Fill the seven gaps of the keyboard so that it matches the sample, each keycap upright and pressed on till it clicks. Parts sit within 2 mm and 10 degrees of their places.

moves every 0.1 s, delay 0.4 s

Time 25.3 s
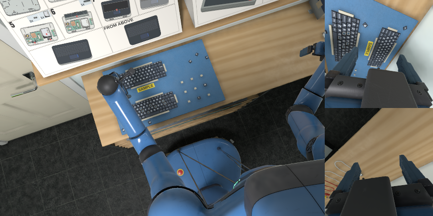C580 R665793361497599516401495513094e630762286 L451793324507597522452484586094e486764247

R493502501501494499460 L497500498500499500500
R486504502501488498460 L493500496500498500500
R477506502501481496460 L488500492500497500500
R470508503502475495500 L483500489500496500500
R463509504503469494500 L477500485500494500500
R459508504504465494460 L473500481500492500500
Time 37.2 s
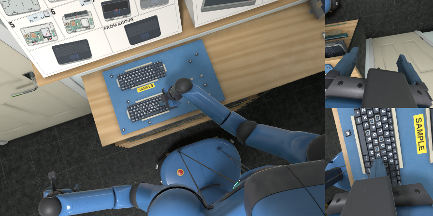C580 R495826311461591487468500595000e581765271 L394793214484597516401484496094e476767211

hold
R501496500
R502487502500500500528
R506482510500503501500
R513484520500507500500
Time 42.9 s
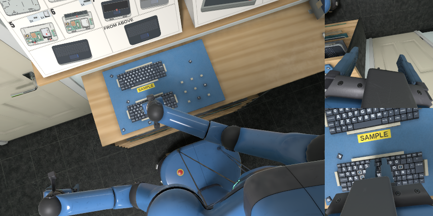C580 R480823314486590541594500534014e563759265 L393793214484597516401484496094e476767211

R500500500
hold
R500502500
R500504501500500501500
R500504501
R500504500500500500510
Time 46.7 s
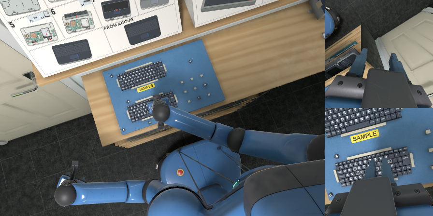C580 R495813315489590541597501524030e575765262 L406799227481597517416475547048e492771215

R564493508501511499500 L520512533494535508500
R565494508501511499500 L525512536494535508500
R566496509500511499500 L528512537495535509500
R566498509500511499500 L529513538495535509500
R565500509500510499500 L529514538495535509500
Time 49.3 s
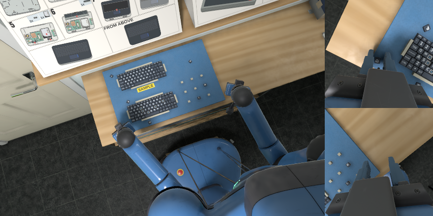C580 R578807328508590542598500480045e616772239 L446828282476593529578500563026e514772206

hold
hold
hold
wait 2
L500493500
L501487500500501500500
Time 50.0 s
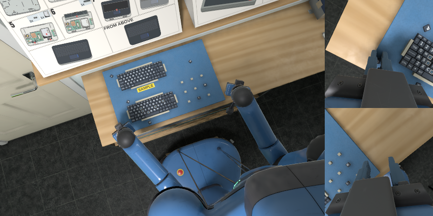C580 R578807328508590542598500480045e616772239 L446828282476593529578500563013e514772206

L505488504500509500500
L510491508500519500500
L514492513501529500500
L518494516500536500500
L520495517500539500500
R500500500 L520496517500539499500
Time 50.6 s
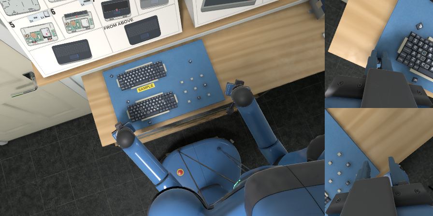C580 R578807328508590542598500480045e616772239 L448823284480593532586501551013e514772206

L520498515500539499500
L520499514500539500500
L521500514501540500500
L521500514500540500500
L520502514500539500500
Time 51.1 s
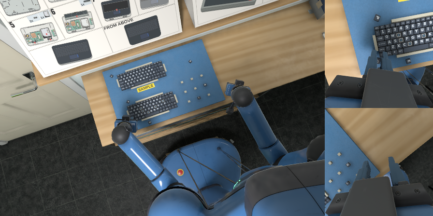C580 R578807328508590542598500480045e616772239 L458821292507593537598500482013e509772212

L519503513500538499500
L516504511500533499500
L513505509500526500500
L509506506501518500500
L506505504501510500500
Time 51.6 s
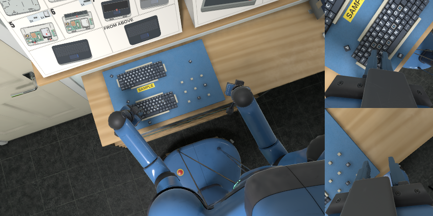C580 R578807328508590542598500480045e616772239 L469822300531592523560500420013e500772224

L503503501500504500500
hold
hold
hold
L500502501
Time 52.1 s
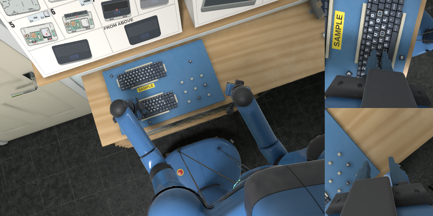C580 R578807328508590542598500480045e616772239 L474825304537592513533500406013e497770230

L500504501
L500504500
L500503500500500500510
L500502500500500500506
hold
hold
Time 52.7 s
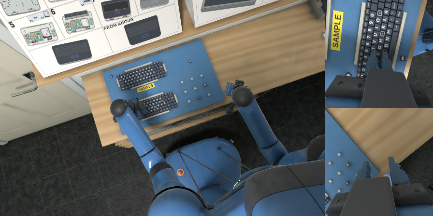C580 R578807328508590542598500480045e616772239 L474826304537592513533500406013e496770230

hold
hold
hold
hold
L500497500
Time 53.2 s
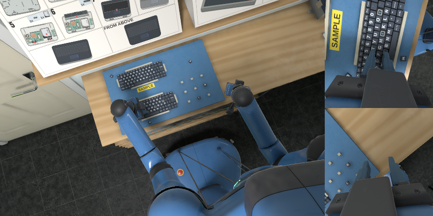C580 R578807328508590542598500480045e616772239 L474826304537592513533500406019e496770230

L500495500500500500481
hold
hold
hold
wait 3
L500502500
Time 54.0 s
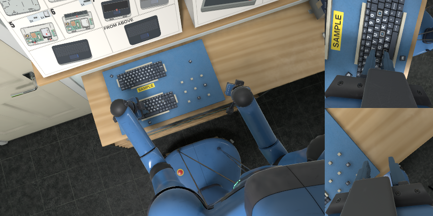C580 R578807328508590542598500480045e616772239 L474825304537592513533500406006e496770230

L500505500
L499506500
L499506499
L500507499
hold
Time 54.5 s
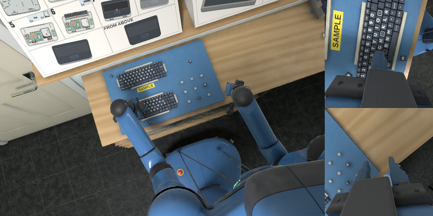C580 R578807328508590542598500480045e616772239 L474826304537592513533500406000e496770230

hold
L499497500
L498488500500499500526
L494486505500491500500
L489491509500482500500
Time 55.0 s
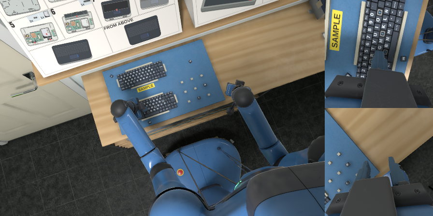C580 R578807328508590542598500480045e616771238 L474827304537592513533500406000e496770230

L482495514500472500500
L476497517500465500500
L473500519501462499500
L473502518501463499500
L476503515501468500500
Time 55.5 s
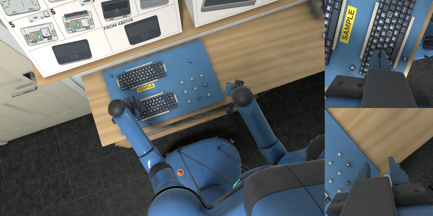C580 R578807328508590542598500480045e616772239 L469822307532592522556500417021e496770230

L480504512501475500500
L487505508500483500500
L492504505500490501500
L496503502
L499501500500499500500
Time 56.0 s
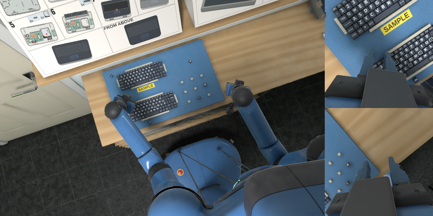C580 R578807329508590542598500480045e616772239 L455823316514591538594499466026e495770230

hold
hold
L500504499
L500508499
L501507500
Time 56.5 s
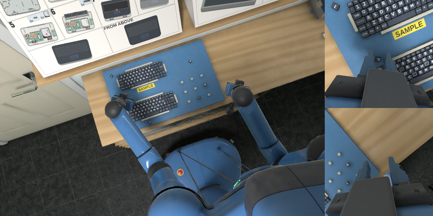C580 R578807328508590542598500480045e616772239 L453825317510592539597500475026e495770231

L501505500
L500502500
hold
L500499500500500500474
hold
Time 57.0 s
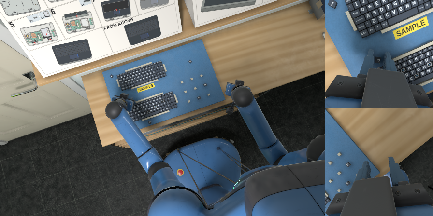C580 R578807328508590542598500480045e616772239 L453827317510592539597500475026e495770230

L500500500
hold
hold
hold
hold
hold
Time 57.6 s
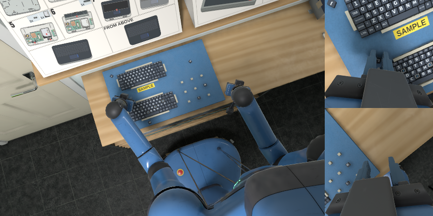C580 R578807328508590542598500480045e616772239 L453828317510592539597500475013e495770231

L500493500
L501487500500498500500
L505487500500491500500
L511489500500482500500
L517491500500472500500
L521492500500465500500
L522494500500463500500
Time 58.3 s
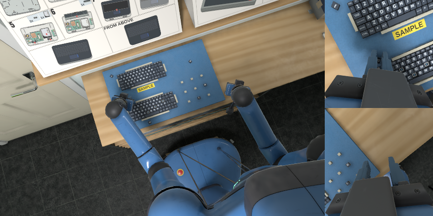C580 R578807329508590542598500480045e616772239 L454824317508592539598500481013e496770229

L522496499500462500500
L522497499500461500500
L522498498500461499500
L522499497500461499500
L523501497500461499500
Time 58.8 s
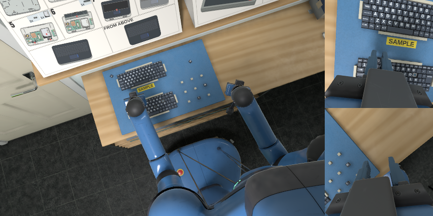C580 R578807328508590542598500480045e616772239 L465820317482592536590501543013e504772222

L524501497500462499500
L525502496500462499500
L526504496500461499500
L526505496500462499500
L524506496500468499500
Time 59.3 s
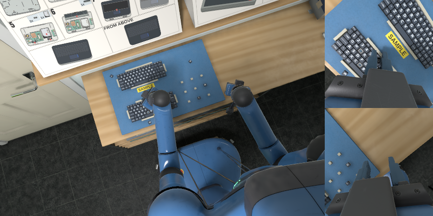C580 R578807328508590542598500480045e616772239 L477819316463592515539500592013e506771228

L520507497500474500500
L514508498500483500500
L509507499500490499500
L504504499
hold
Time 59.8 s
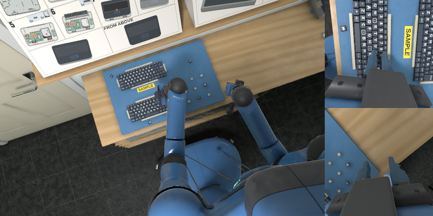C580 R578807329508590542598500480045e616772239 L490822314461592491476500597013e508769240

hold
hold
L500502500
L500504500
L500504500
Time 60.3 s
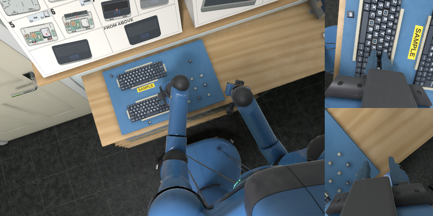C580 R578807328508590542598500480045e616772239 L493824314463592487467500595013e509768242

L500503500500499500510
L500502500500499500506
hold
L500500500
hold
hold
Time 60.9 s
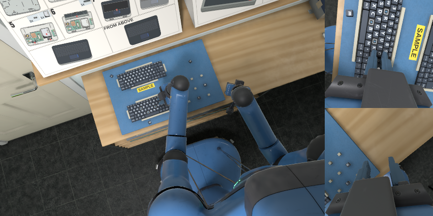C580 R578807328508590542598500480045e616772239 L493826314463592487467500594014e509768242

L500498500
L500496500500500500481
L500496500
hold
hold
hold
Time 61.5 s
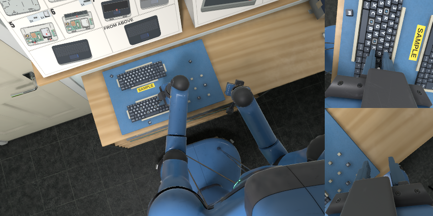C580 R578807328508590542598500480045e616772239 L493826314463592487466500594012e509768242

L500503500
L500505500
L500506500
L500507499
L500507499
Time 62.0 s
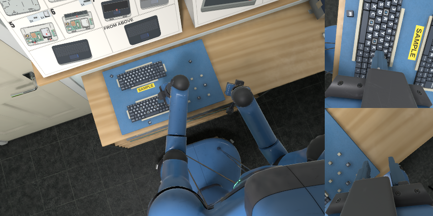C580 R578807328508590542598500480045e616772239 L492826314463592487467500594000e509768243

hold
hold
L500497500
L498488501500501500526
L488482507500505500500
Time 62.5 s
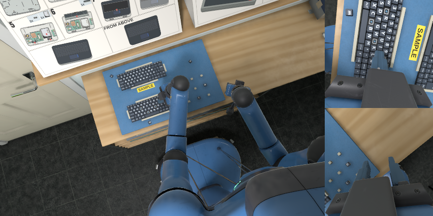C580 R578807328508590542598500480045e616771238 L492827314463592487466500594000e509768243

L476482513500510501500
L460485521500516501500
L449488528500521501500
L444491532500522502500
L443495532500523502500
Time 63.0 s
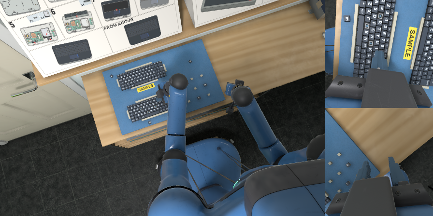C580 R578807329508590542598500480045e616772239 L487820317461592490474500597005e508768243

L443498532501523502500
L444501532501523502500
L445504532501523502500
L446507531501522502500
L455511526501517501500
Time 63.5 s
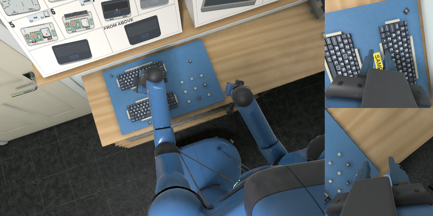C580 R578807329508590542598500480045e616772239 L457817333459591506515500599026e499764251

L466513520501513501500
L479512512501508501500
L489509506501504500500
L496504503
hold
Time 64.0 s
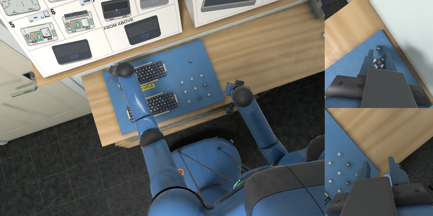C580 R578807329508590542598500480045e616772238 L431822347461590521548501588026e485755263

L501500500
hold
L500501500
L501505500
L501508499
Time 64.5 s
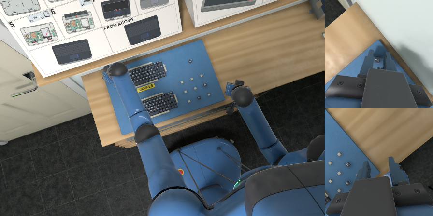C580 R578807328508590542598500480045e616772239 L428824349462590523551500586026e483752265

L501507499
L500504500
hold
hold
L500500500500500500474
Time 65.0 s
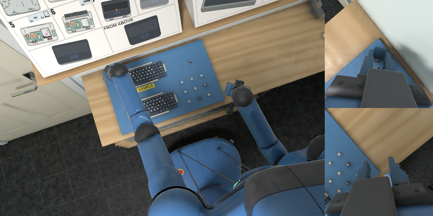C580 R578807328508590542598500480045e616772239 L428827349462590523551500586026e483752266

hold
hold
hold
hold
hold
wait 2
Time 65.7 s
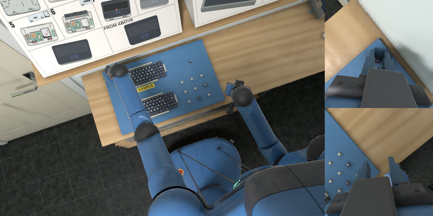C580 R578807328508590542598500480045e616772239 L428828349462590523551500586013e483752266

L500493499
L501487499500502500500
L507485496500508500500
L515486491499516500500
L523487486499526500500
L529489482500533499500
L532491480500535499500
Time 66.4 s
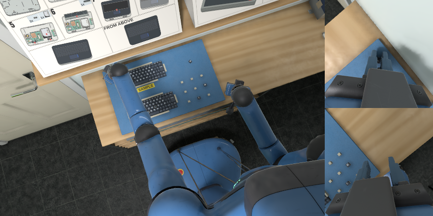C580 R578807329508590542598500480045e616772239 L428824349463590524554500584013e484755263

L532493480499536500500
L533496481499536500500
L533498480499536499500
L533499479499536499500
L533499478499537500500
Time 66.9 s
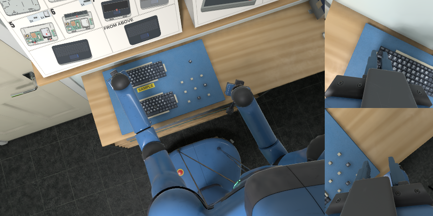C580 R578807328508590542598500480045e616772239 L443818340481590539590500544013e491765245

L534500478499537500500
L534502477499536500500
L533503476499536500500
L533505475499536500500
L533506476499536500500
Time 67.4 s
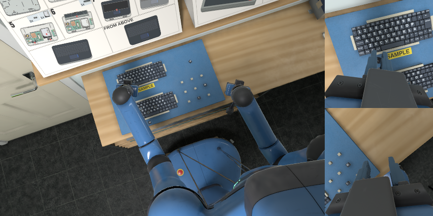C580 R578807328508590542598500480045e616772239 L461816329509591540597501477013e495769235

L533508475499535500500
L529510478499530500500
L524512482499523500500
L516511487500515500500
L508509492500508500500
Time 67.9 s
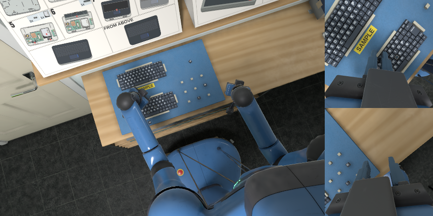C580 R578807328508590542598500480045e616772239 L480819316531592525561501421013e498770231

L503505497
hold
L500500500
hold
hold
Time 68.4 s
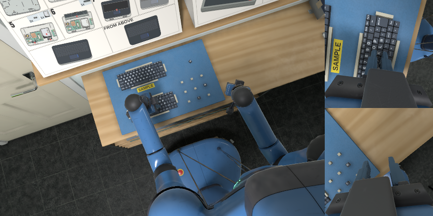C580 R578807328508590542598500480045e616772239 L489824309537592513533500406013e500771229

L500502500
L500504500
L500504500
L500503500500500500510
L500502500500500500506
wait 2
